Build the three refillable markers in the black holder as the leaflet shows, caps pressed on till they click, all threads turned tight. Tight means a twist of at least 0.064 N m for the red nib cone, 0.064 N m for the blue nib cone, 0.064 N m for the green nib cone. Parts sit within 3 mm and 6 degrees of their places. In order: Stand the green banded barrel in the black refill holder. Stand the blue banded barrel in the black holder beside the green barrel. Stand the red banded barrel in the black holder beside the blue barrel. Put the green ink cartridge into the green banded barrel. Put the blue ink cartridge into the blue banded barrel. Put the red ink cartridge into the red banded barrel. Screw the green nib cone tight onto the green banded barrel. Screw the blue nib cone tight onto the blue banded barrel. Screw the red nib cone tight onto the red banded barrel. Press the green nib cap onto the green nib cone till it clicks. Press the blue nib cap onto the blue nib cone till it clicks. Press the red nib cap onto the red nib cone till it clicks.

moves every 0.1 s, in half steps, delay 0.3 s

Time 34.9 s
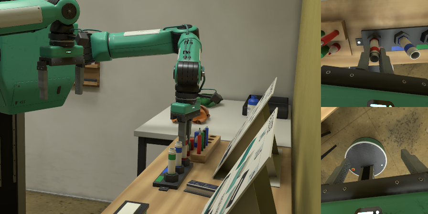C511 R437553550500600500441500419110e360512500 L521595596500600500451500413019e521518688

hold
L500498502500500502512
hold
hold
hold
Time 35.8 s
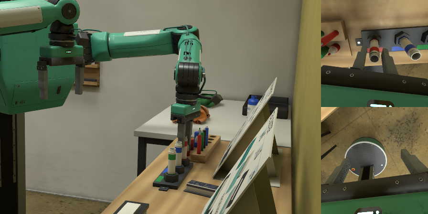C511 R437553550500600500441500419110e360512500 L521595597499600500451500413031e522518687

L510444524500492500493
L526464554500488500500
L540482576500486500500
L548496588500486500500e502504576
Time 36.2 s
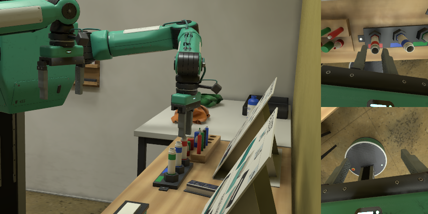C511 R437553550500600500441500419110e360511500 L521586597500600500453500412031e521514689

L548504588500486500500e498504576
L542508582500488500500e496510568
L532512566502488500500e496512552
L520512540502490500500e498510526
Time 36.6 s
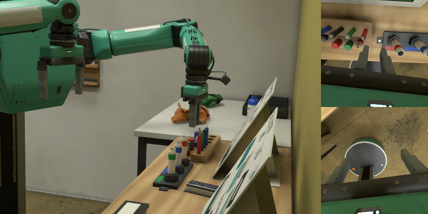C511 R437553550500600500441500419110e360511500 L531583614500600500462500407024e521512704

L510510520500492500500e500508508
hold
L498500502
hold
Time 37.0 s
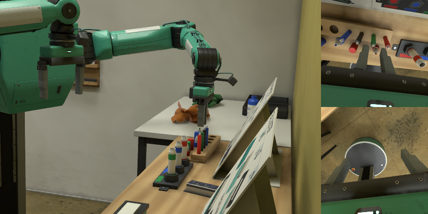C511 R437553550500600500441500419110e360512500 L537586626500600500470500405024e520514716

hold
L500504500
L500512500
L500524500
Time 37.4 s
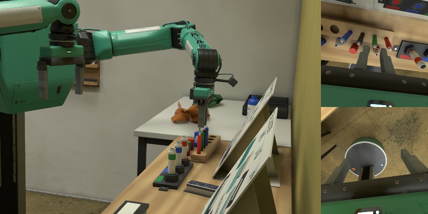C511 R437553550500600500441500419110e360512500 L537587627500600500471500404024e520515717

L498530502
L498526502
L498516502
L498506500
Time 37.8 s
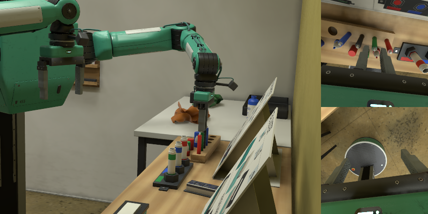C511 R437553550500600500441500419110e360512500 L537591627500600500471500404024e520516716

hold
hold
L498498500500500500484
hold
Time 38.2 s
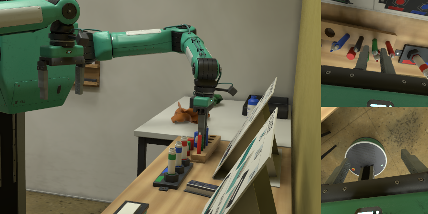C511 R437553550500600500441500419110e360512500 L537594627500600500471500404024e521518716

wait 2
L500498502
L500498502500500498496
L498492502
L498478500
L498456500e498480494
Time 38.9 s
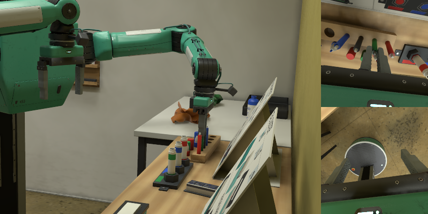C511 R437553550500600500441500419110e360512500 L537594627500600500471500404012e521518716

L498430502e496470496
L496410498e494464498
L494400492e494462490
L484412472e496462472
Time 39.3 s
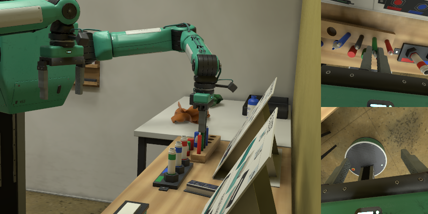C511 R437553550500600500441500419110e360512500 L537589626501600500471500404012e520516717

L472436442502500502500
L466464418
L462486406
L458498404e498492404
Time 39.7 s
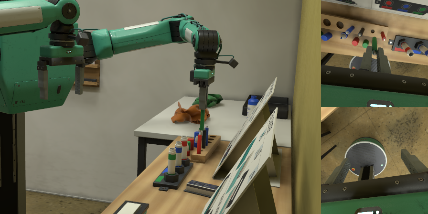C511 R437553551500600500441500419110e360512500 L536570624501600500471500404012e519507715

L458498404e492490402
L458498404498500498500
L458500404
L458502404
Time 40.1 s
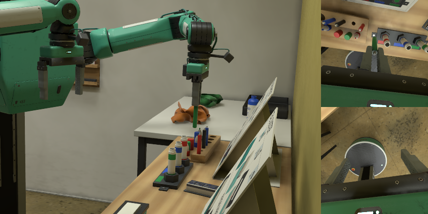C511 R437553550500600500441500419110e360512500 L528566604500600501471501404012e519504696

L458502404e472502400
L462502410
L464504416
L470508434
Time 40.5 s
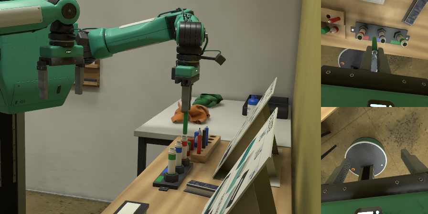C511 R437553550500600500441500419110e360512500 L519566582500600501471501404012e516504674

L482508458
L492506480
hold
hold
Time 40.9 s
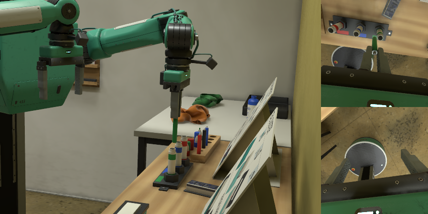C511 R437553550500600500441500419110e360512500 L511568562500600501471501404012e509506654

hold
hold
L500502504
L502506504
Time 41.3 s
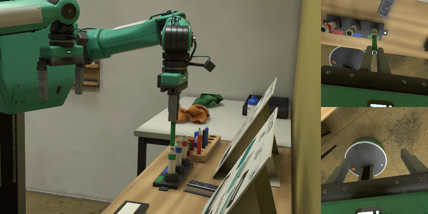C511 R437553550500600500441500419110e360512500 L511568560500600501471501404012e508507653

L502510504
L502510504
L500512504
L500510504
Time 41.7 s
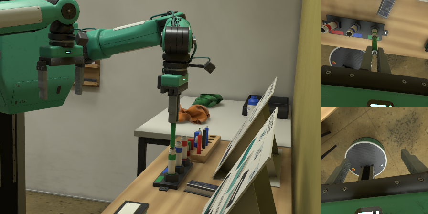C511 R437553550500600500441500419110e360512500 L511569560500600501471501404012e509507653

L500506504
Le496494496
L498498502
hold
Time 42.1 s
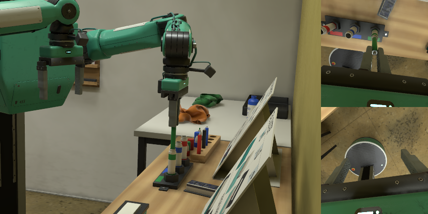C511 R437553550500600500441500419110e360512500 L511572560500600501471501404012e509509653

hold
L500506504
L500516504
L500532502
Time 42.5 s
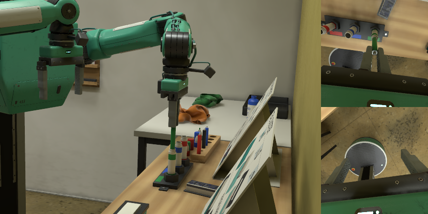C511 R437553550500600500441500419110e360512500 L511572560500600501471501404012e509507653

L500544502
L500550502
L500548502
L500536504
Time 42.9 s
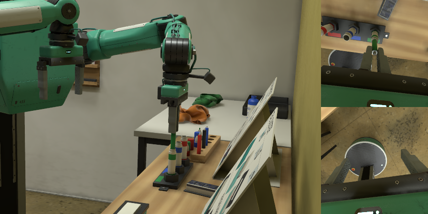C511 R437553550500600500441500419110e360512500 L511578560500600501471501404012e509510653

L500520504
L500508504
L500502502500500500512
hold
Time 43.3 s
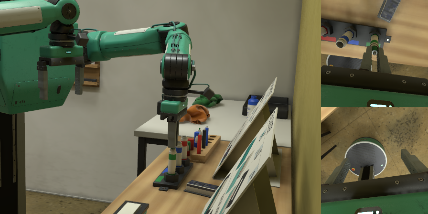C511 R437553550500600500441500419110e360512500 L511587560500600501471501404012e510515652

hold
hold
L498496504
L498484504
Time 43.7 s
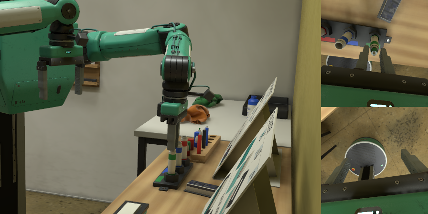C511 R437553550500600500441500419110e360512500 L511588560500600501471501404024e510516652

L500472504
L500464506
L502460512e500478510
L512470536e512480534
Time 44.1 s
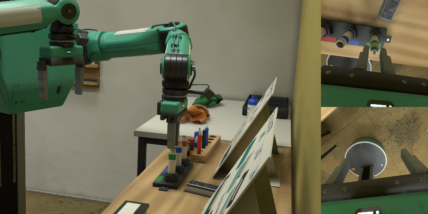C511 R437553550500600500441500419110e360512500 L511586560500600501471501404024e510516652

L522486562e524488556
L532496584e530492572
L536500594
L536502598
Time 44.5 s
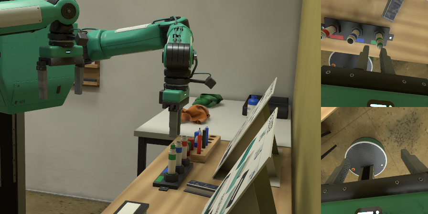C511 R437553550500600500441500419110e360512500 L513580566501600501471501404024e511511656

L536502598
L536504598e518502590
L536504598e512498590
L536504598500498500500e508502588
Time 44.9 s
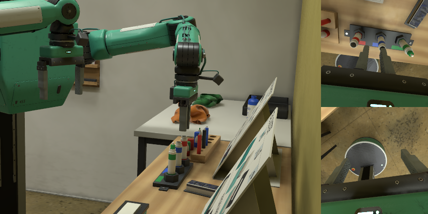C511 R437553550500600500441500419110e360512500 L521580586501600500471500404024e518510675

L536506598e504506590
L536506598
L534506596
L534508596
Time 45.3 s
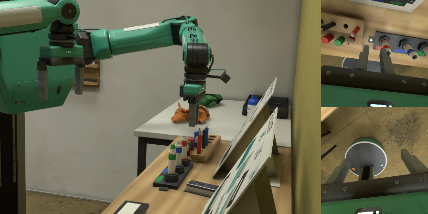C511 R437553550500600500441500419110e360512500 L529581607501600500472500404024e521510697

L536508594e488510580
L534508588
L528510578
L518512556
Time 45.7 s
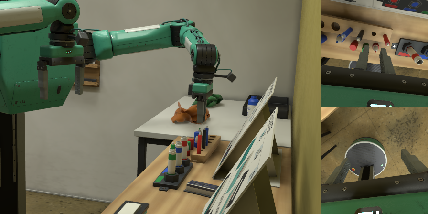C511 R437553550500600500441500419110e360512500 L537583629501600500472500404024e520513717

L510510532
L504504512
hold
L498498500500500500500
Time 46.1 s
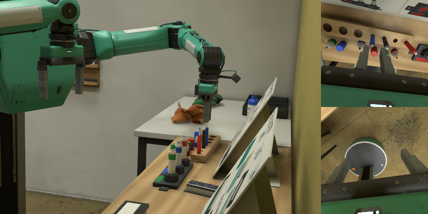C511 R437553551500600500441500419110e360512500 L542586644501600500472500404024e516515731

hold
hold
L498504500
L496512500
L496524500
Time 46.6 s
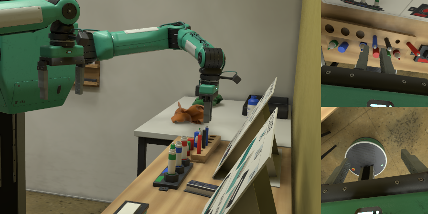C511 R437553550500600500441500419110e360512500 L543586645501600500472501404024e516516733

L498530500
L500526500
L498518500e504504490
Le502498494
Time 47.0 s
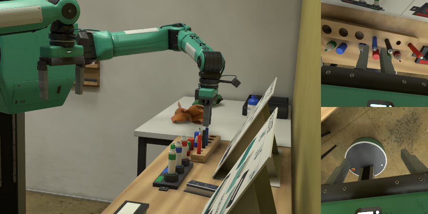C511 R437553550500600500441500419110e360512500 L543591644501600501472501404024e516517732

hold
hold
L498498500500502502485
hold
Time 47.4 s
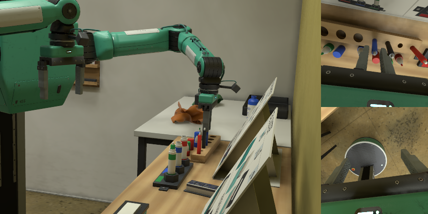C511 R437553550500600500441500419110e360511500 L543594644501600501472501404024e517518732

L498498500500500500500
hold
hold
L500498502500500500496
L500496502
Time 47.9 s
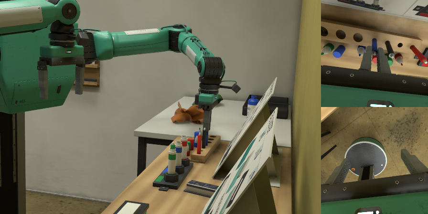C511 R437553550500600500441500419110e360512500 L543594644500600501471501404012e517518731

L498484500
L498468500
L498444500
L496420500e494468502
L494404496
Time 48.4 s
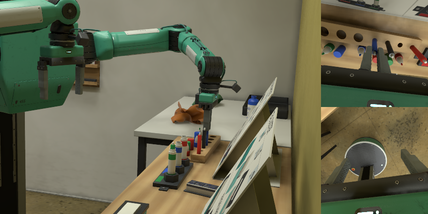C511 R437553550500600500441500419110e360512500 L543593644500600501471500404012e517518732

L490402484
L480424456
L470450428
L462476412e514474418
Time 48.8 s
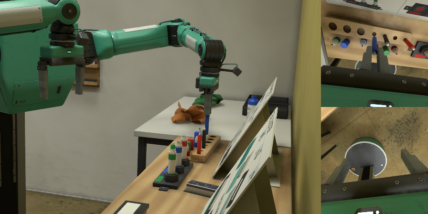C511 R437553550500600500441500419110e360512500 L542577644500600500471500404012e515512733

L458494406e512478412
L456500404e510484408
L458500404
L458500404
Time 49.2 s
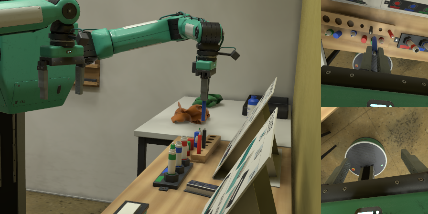C511 R438553550500600500441500419110e360512500 L536565627500600501471501404012e518505715

L458500404
L458502406e492494402
L458502406
L462502412
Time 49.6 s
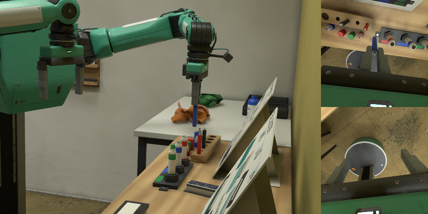C511 R437553550500600500441500419110e360512500 L528566608499600501471501404012e519503700

L466506422
L476508444
L486510470
L494504490
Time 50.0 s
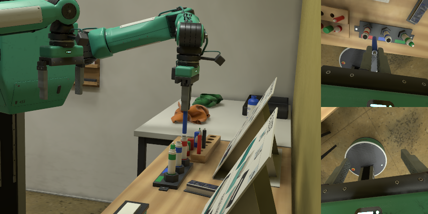C511 R437553550500600500441500419110e360512500 L520566587499600501471501404012e517503679

L498500500
hold
hold
L500502504
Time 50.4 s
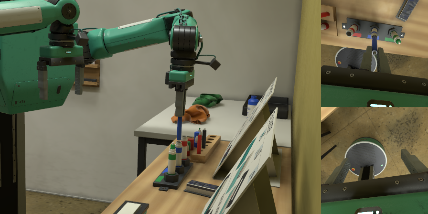C511 R437553550500600500441500419110e360512500 L516568578499600500471500404012e515504671

L500506504
L500510504
L500510504
L498510504e498498494
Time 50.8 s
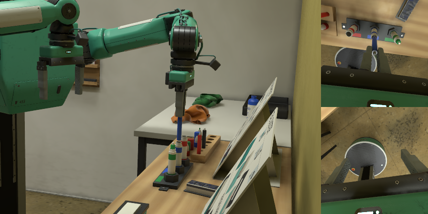C511 R437553550500600500441500419110e360512500 L516569578500600500471500404012e515505671

L498508504e498498492
L498504502500500498500e500504494
hold
hold
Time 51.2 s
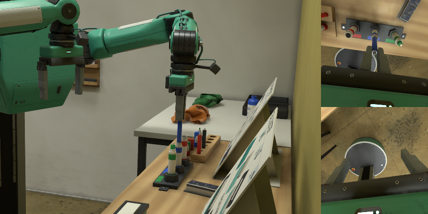C511 R437553550500600500441500419110e360512500 L516572578499600500471500404012e515505671

hold
L500504502
L500514502
L500532502
L500546502
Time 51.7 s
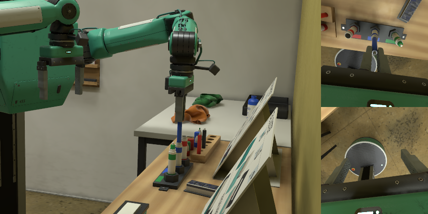C511 R437553550500600500441500419110e360511500 L516572578500600501471501404012e516505671

L500552504
L500548502
L500536502
L500520502e500510496
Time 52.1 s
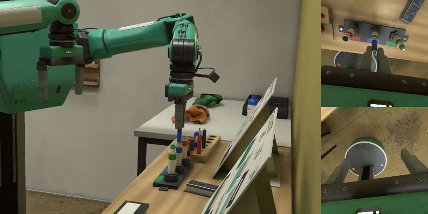C511 R437553550500600500441500419110e360511500 L516579578500600501471501404012e516509670

L498508502e498502496
L498500502500500500512e498500496
hold
L500500502
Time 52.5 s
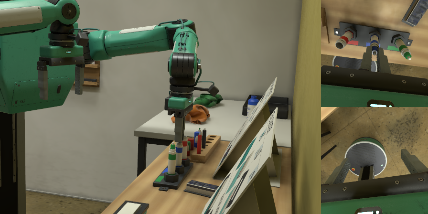C511 R437553550500600500441500419110e360511500 L516588578500600501471501404012e517513670

hold
L500496502
L498486502
L498474504
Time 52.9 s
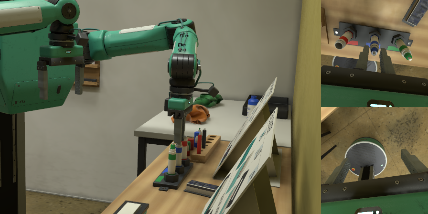C511 R437553550500600500441500419110e360512500 L516588578500600501471501404024e517513669

L502460510
L508454522
L520470546
L530492568e514496562
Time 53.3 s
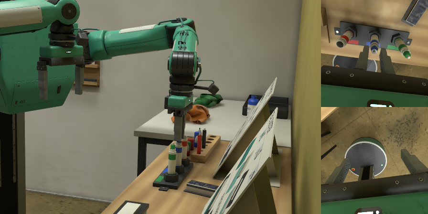C511 R437553550500600500441500419110e360512500 L516585578500600501471501404024e517512670

L538506582e516502576
L540510588e514506580
L542514590e510506580
L540514588
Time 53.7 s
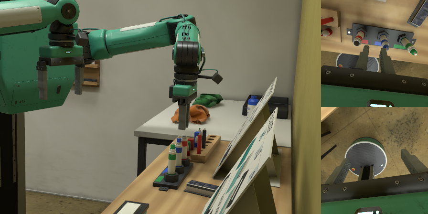C511 R437553550500600500441500419110e360512500 L520579588500600500471501404024e519509680

L536514580
L530516570
L522516548
L512512526500498498500
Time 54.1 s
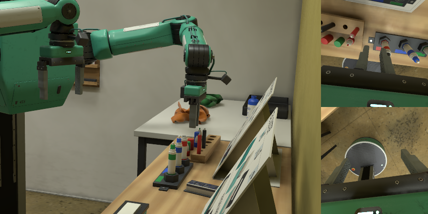C511 R437553550500600500441500419110e360512500 L529582607500600500471500404024e521510698

L502506510
hold
hold
hold
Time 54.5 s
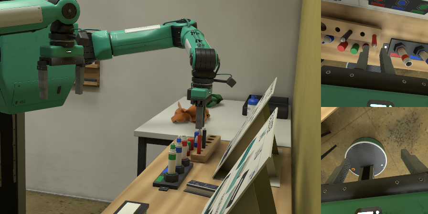C511 R437553550500600500441500419110e360512500 L535586618501600500471500404024e521513708

L500504500
L500514498500502502500
L498524498
L498530500e502508492
L500526500
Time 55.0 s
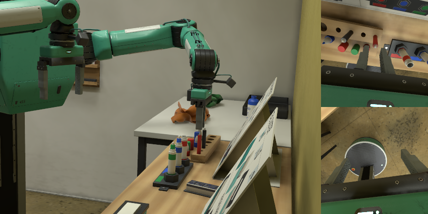C511 R437553550500600500441500419110e360512500 L535587618501600500472501404024e521513708

L498516500
L498508502
hold
hold
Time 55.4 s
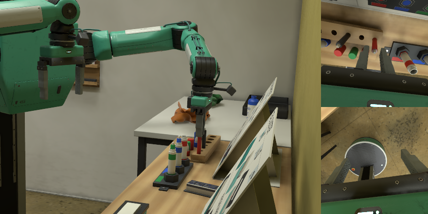C511 R437553550500600500441500419110e360512500 L535593618500600501471501404024e521515707

L498498500500500500485
hold
hold
hold
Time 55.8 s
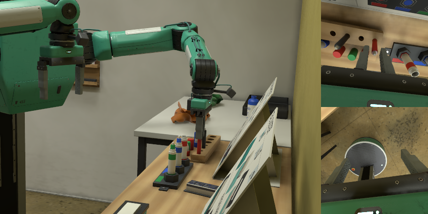C511 R437553550500600500441500419110e360512500 L535594618500600501471501404024e522516707

hold
L500498502500500500496
L500496502
L498486502
L498472500
L496450498
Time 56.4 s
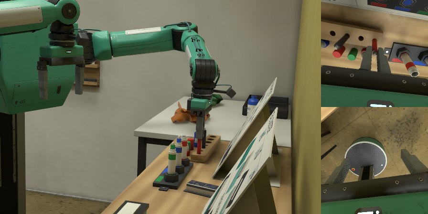C511 R437553550500600500441500419110e360512500 L535594618500600501471501404012e522516707

L492432494
L482420478e494464480
L470422460e494462462
L462432442e494466446
